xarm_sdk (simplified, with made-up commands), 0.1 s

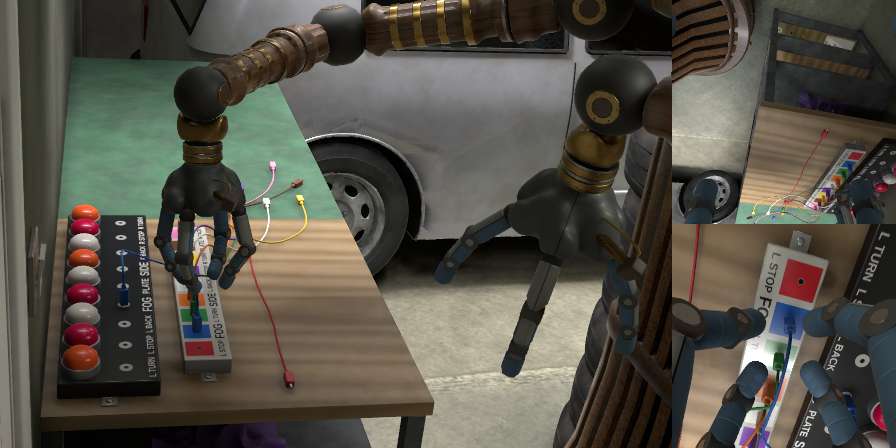R 728 -78 130, -4 17 -98, 86 -49 -12, 48, tips 0 -33 179, 34 0 179, 0 34 179, -34 0 179. L 395 367 322, 5 -20 -98, 53 83 -15, 195, tips 0 110 179, 110 0 179, 0 -110 179, -110 0 179. Base. Camera 891 1336 885, -23 -88 -42, -97 21 10
right.set_servo_cartesian([728.0, -77.7, 129.9, -173.1, -7.3, 59.7])
right.set_gripper_position(207)
right.move_thumb(0.0, -33.5, 179.2)
right.move_index(33.5, 0.1, 178.7)
right.move_middle(0.0, 33.7, 179.1)
right.move_ring(-33.9, 0.1, 178.6)
left.set_servo_cartesian([394.6, 367.3, 322.1, -171.4, 8.5, 148.8])
left.set_gripper_position(850)
left.move_thumb(0.0, 109.8, 178.8)
left.move_index(109.8, 0.0, 178.8)
left.move_middle(0.0, -109.8, 178.8)
left.move_ring(-109.8, 0.0, 178.8)
base.move(0.0, 0.0, 0.0)

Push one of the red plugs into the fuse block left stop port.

right.set_servo_cartesian([697.0, -70.1, 160.5, -168.5, -11.2, 56.5])
right.set_gripper_position(209)
right.move_thumb(0.0, -33.9, 179.4)
right.move_index(33.3, 0.1, 179.3)
right.move_middle(-0.4, 33.7, 178.8)
right.move_ring(-34.5, -0.3, 178.4)
left.set_servo_cartesian([394.6, 367.7, 322.0, -171.5, 8.4, 148.8])
base.move(-0.2, 0.0, 0.0)
